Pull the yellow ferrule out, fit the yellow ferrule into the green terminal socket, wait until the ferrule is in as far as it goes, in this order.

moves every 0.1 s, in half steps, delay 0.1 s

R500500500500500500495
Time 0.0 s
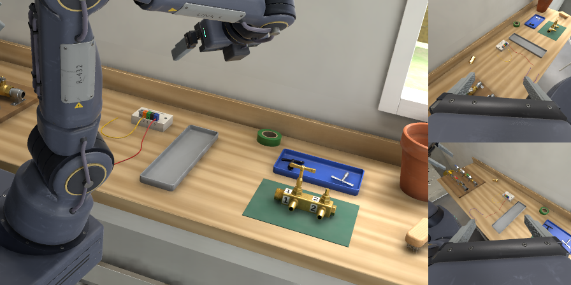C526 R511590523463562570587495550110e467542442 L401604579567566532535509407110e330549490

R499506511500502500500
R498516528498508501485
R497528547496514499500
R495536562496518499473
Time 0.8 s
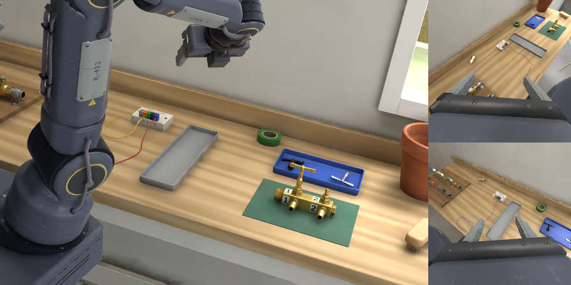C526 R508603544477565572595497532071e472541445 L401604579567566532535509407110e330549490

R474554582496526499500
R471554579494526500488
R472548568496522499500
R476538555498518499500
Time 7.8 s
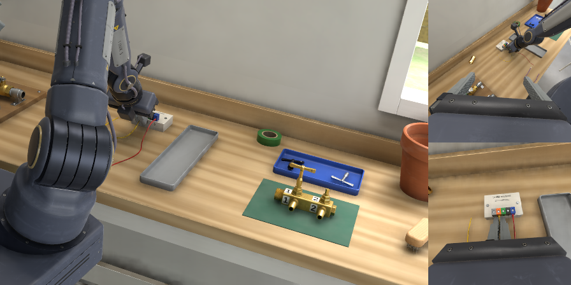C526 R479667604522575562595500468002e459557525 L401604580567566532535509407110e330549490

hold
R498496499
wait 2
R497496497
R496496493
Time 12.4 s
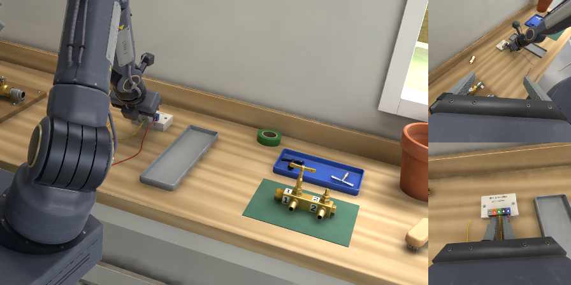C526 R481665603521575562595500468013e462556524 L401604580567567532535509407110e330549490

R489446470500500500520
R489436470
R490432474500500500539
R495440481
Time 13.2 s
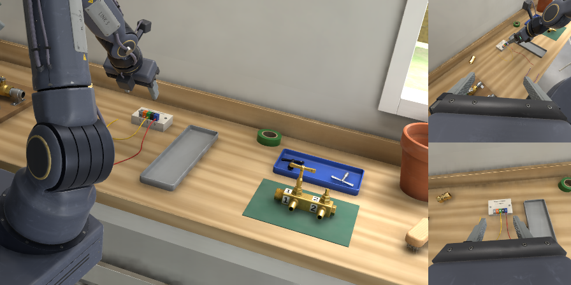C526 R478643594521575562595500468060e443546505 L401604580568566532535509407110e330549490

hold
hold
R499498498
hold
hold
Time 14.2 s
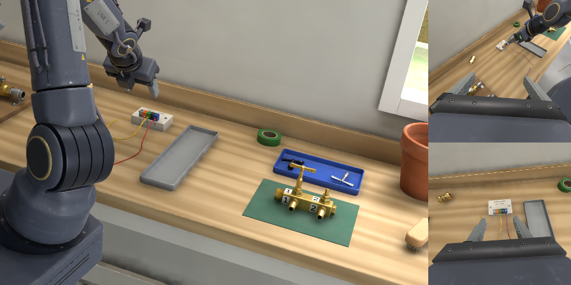C526 R478643594521575562595500468060e442547505 L401604580568566532535509407110e330549490

hold
hold
hold
hold
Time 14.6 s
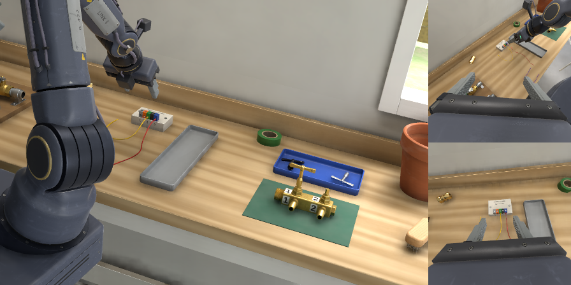C526 R478643594521575562595500468060e442547505 L401604580568566532535509407110e330549490

hold
hold
hold
hold
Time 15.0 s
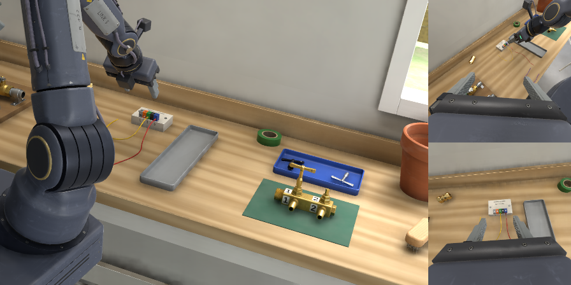C526 R478643594521575562595500468060e442547505 L401604580568566532535509407110e330549490

hold
hold
hold
hold
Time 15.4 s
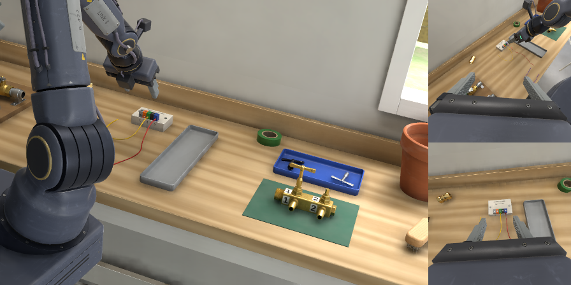C526 R478643594521575562595500468060e442547505 L401604580568566532535509407110e330549490

hold
hold
hold
hold
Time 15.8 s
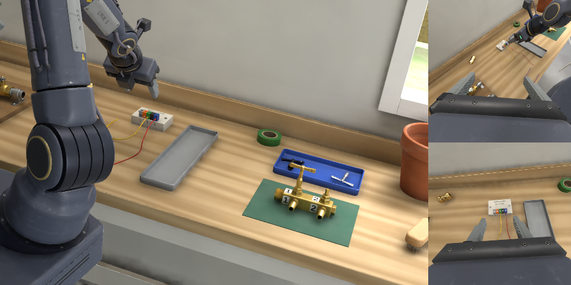C526 R478643594521575562595500468060e442547505 L401604580568566532535509407110e330549490

done
